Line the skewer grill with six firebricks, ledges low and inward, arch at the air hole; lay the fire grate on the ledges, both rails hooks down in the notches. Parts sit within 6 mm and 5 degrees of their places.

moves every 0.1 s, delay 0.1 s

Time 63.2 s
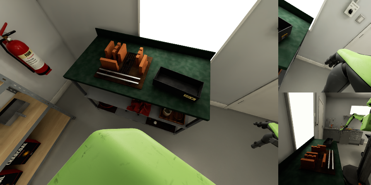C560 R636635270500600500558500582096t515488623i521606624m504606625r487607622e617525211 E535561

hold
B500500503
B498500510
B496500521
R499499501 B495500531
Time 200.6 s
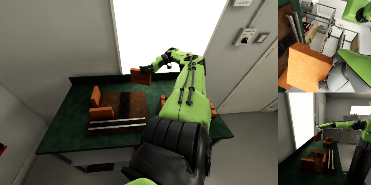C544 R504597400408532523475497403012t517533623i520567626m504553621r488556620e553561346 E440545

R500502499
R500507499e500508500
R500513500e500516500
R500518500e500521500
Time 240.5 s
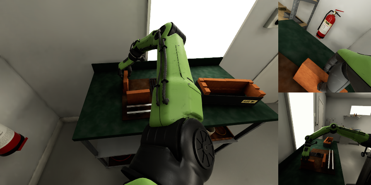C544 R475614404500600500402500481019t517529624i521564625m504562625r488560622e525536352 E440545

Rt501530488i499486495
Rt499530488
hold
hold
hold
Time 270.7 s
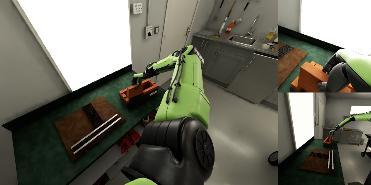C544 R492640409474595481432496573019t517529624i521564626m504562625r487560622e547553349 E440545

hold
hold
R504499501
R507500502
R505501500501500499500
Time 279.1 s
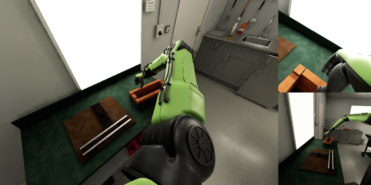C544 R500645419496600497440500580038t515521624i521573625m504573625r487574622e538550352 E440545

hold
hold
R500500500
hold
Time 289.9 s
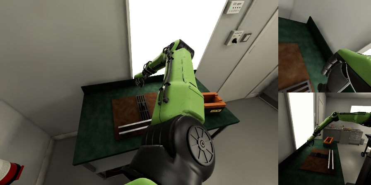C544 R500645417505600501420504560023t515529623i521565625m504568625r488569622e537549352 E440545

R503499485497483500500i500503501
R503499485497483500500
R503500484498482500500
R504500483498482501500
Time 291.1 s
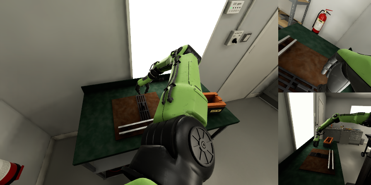C544 R506644396496600497401496484028t515525625i521568626m504568625r488569622e544553350 E440545

R503496489500489505500
R502497492500492503500
R502498495500495502500
R501498498500497501500
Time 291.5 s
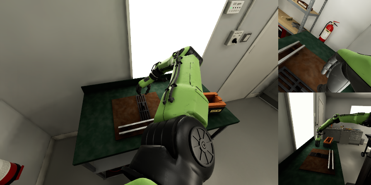C544 R507643392490599496406490469028t515525625i521568626m504568625r488569622e546554349 E440545

R500499499
hold
hold
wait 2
R500504500e500504500
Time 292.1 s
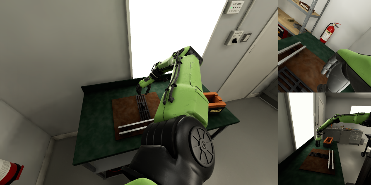C544 R507642391490599496406489467028t515525625i521568626m504568625r488569622e546554349 E440545

R500511500e500511500
R500518500e500518500
R500524500e501522500
R500528500e502524499
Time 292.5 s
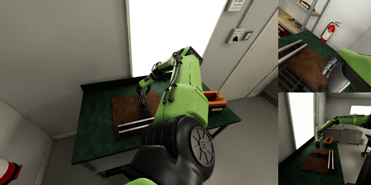C544 R507643391490599496406489467028t515525625i521568626m504568625r488569622e546553349 E440545

R500526501e501523500
R499523501e500522500
R499522501e500522500
R499523501e500522500
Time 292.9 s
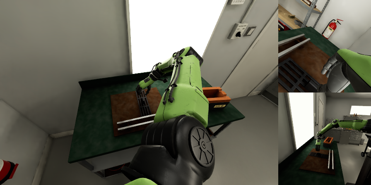C544 R507644391490599496406489468028t515525625i521568626m504568625r488569622e546553349 E440545

R500523501e501522500
R500522501e500522500
R500517501e499521500
R499510501e499514500
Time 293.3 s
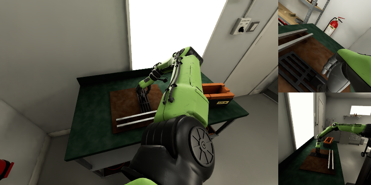C544 R507643391490599496406489468028t515525625i521568626m504568625r488569622e546553349 E440545

hold
hold
hold
hold
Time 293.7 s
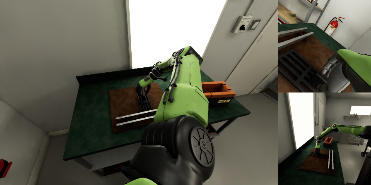C544 R507642391490599496406489467028t515525625i521568626m504568625r488569622e546554349 E440545

hold
Rt500506500i500494500m500495500r500495500
hold
Rt500506500i500494500m500495500r500495500
Rt500505500i500494500m500495500r500495500
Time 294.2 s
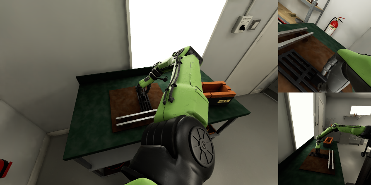C544 R507642391490599496406489467018t515530625i521563626m504564625r488564622e546554349 E440545

Rt500505500i500494500m500495500r500495500
Rt500505500i500497500m500495500r500495500
Rt500505500i500499499m500495500r500495500
Rt500500499m500495500r500495500
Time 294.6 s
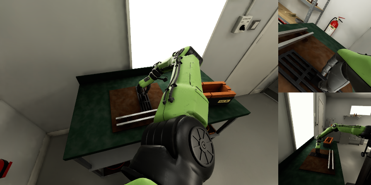C544 R507642391490599496406489467010t515534625i521560626m504558625r488559622e546554349 E440545

Rt500506498i500494498m500499499r500494500
Rt501519493i499486496m501496497
Rt503530487i499481493m501493496
Rt504534483i498479491m501491495
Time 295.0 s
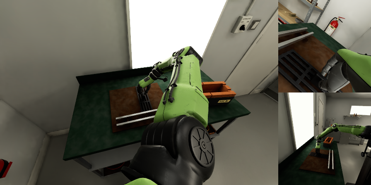C544 R507642391490599496406489467007t516536624i521559626m504557625r488552622e546554349 E440545

Rt503533484
hold
Rt503531485i504478491m500490495
hold
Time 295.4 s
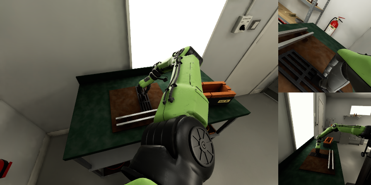C544 R507642391490599496406489467006t515537624i516558625m504557625r488552622e546554349 E440545

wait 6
Rt503530485
hold
Rt502531485
Rt501531485
hold
Rt500531485
hold
hold
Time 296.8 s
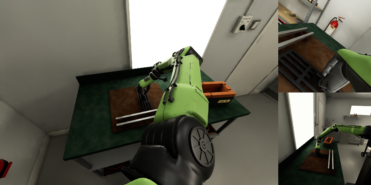C544 R507642391490599496406489467006t516538624i519559626m503557625r488552622e546554349 E440545

hold
R500498500
R500494500e500495500
R500488500e500489500
R499482499e500483500
R499477498e500480500
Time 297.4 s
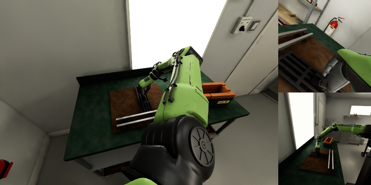C545 R507643391490599496406489467006t516537624i519558626m503557625r488552622e546555349 E440545

R500470499e499477500
R500467499e498476501
R500471499e499477500
R500473498e499477500
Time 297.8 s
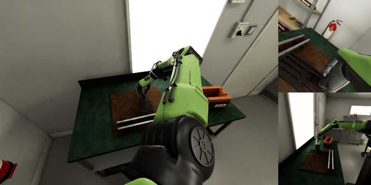C544 R507641391489599494406488467006t516537624i519558626m503557625r488552622e546555349 E440545

R500474498e500478500
R500473498e499478500
R500474498e500478500
R500474498e500478500
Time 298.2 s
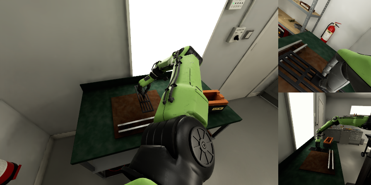C544 R507641391489599494406488467006t516537624i519558626m503557625r488552622e546555349 E440545

R500475498e500478500
R500474498e500478500
R500474498e500478500
R500474498e500478500
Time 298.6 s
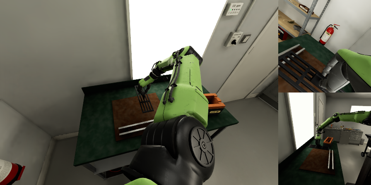C544 R507641391489599494406488467006t516537624i519558626m503557625r488552622e546555349 E440545

R500474498e500478500
R500473498e500478500
R500474498e500478500
R500475498e500478500
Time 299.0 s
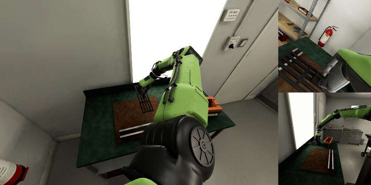C544 R507641391489599494406488467006t516537624i519558626m503557625r488552622e546555349 E440545

R500478498e501479500
R500483498e501482500
R500489498
hold
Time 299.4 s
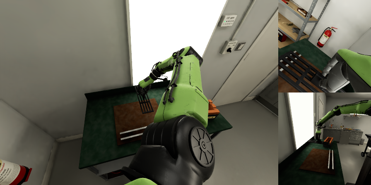C544 R507643391490599496406489467006t516537624i519558626m503557625r488552622e546555349 E440545

hold
hold
B500500496
B500500485
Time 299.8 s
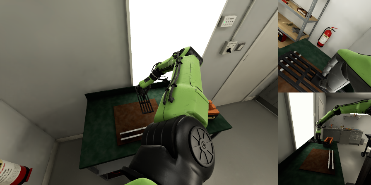C544 R507643391490599496406489467006t516537624i519558626m503557625r488552622e546554349 E440545

B501500470
R502497500 B502500456
R503498500 B502500446
B502500437
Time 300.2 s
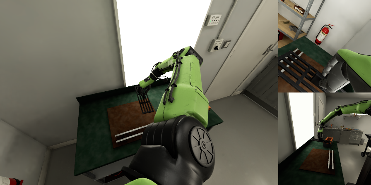C544 R507643391490599496406489467006t516537624i519558626m503557625r488552622e547554349 E440545

R501497500 B502500431
R501497499 B502500427
B502500426
B502500427
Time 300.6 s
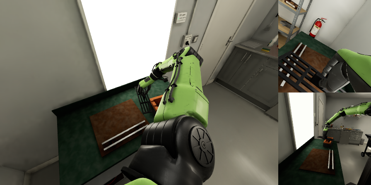C544 R508643391490599496406489467006t516537624i519558626m503557625r488552622e543554350 E440545

B502500431
R499497500 B502500439
B502500448
B502500459
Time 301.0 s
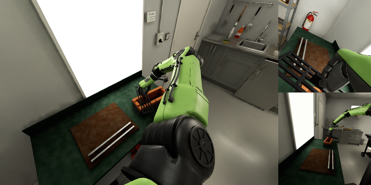C544 R508643391490599496406489467006t516537624i519558626m503557625r488552622e544555349 E440545

R497497499 B501500472
B500500486
R497497500
hold
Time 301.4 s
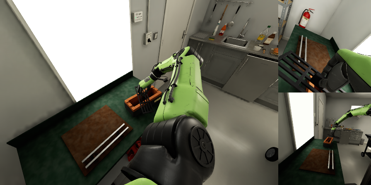C544 R507643391490599496406489467006t516537624i519558626m503557625r488552622e546554349 E440545

hold
hold
hold
R500497499500501500500
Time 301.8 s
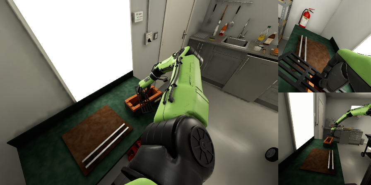C544 R507643391490599496406489467006t516537624i519558626m503557625r488552622e546554349 E440545

R498496503500504499500
R496495508500508498500
R496495513500512497500
R496497515500516497500
